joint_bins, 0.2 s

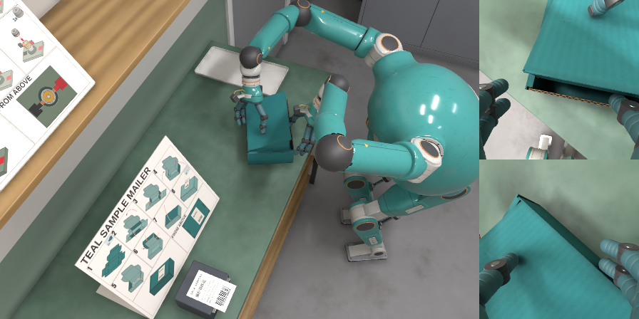R joints 133 56 -83 87 -61 69 -75, 569 -3 86, 1 45 -89, 67 -66 -33, 88, tips 0 -54 145, 12 52 146, -12 52 146. L joints 150 52 -86 131 -88 92 29, 425 54 89, 47 13 -87, 18 -98 -4, 108, tips 0 64 145, 12 -62 147, -12 -62 146. Torso joints 303. Base. Camera 575 908 1199, 3 -57 -82, -100 1 -4

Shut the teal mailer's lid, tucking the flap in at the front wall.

128 128 128 128 128 128 128 180 128 128 128 128 128 128 128 128 128 128 128 128 128 128 128 128 218 128 128 128 128 128 128 128 128 128 128 128 128 128
